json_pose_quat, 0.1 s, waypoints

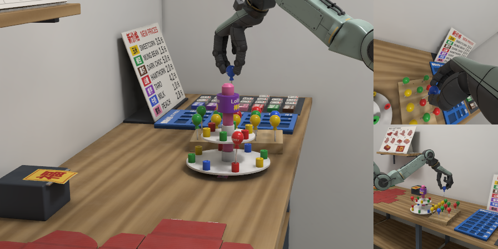R 682 -276 1074, 0 -1 -100, 81 -58 1, 21, tips 19 35 148, 31 75 150, 8 76 149, -13 51 68. Base. Camera 317 1330 1324, 28 -93 -24, -96 -29 -2
{"arm": {"position": [0.682, -0.276, 1.074], "rotation": [0.005, 0.889, 0.458, -0.001], "gripper": 0.021, "thumb": [0.019, 0.035, 0.148], "index": [0.031, 0.075, 0.150], "middle": [0.008, 0.076, 0.149], "ring": [-0.013, 0.051, 0.068]}, "base": [0.000, 0.000, 0.000]}

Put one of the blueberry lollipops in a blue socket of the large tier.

{"arm": {"position": [0.720, -0.187, 1.077], "rotation": [0.001, 0.873, 0.488, 0.000], "gripper": 0.006, "thumb": [0.020, 0.045, 0.146], "index": [0.030, 0.070, 0.149], "middle": [0.008, 0.072, 0.148]}}
